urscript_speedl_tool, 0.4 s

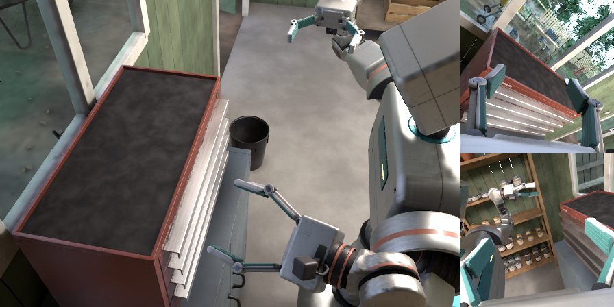R 221 572 918, -41 7 -91, -91 6 41, 144. L 0 584 408, -83 14 53, 38 -56 74, 105. Camera 1989, 0 72 69, 100 0 0

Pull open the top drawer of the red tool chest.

speedl(in_tool([0.000, 0.000, 0.000, 0.00, 0.00, 0.00]), a=5) # right
rq_move(0) # right
speedl(in_tool([-0.060, -0.015, -0.008, -0.25, -0.41, -0.54]), a=5) # left
rq_move(110) # left
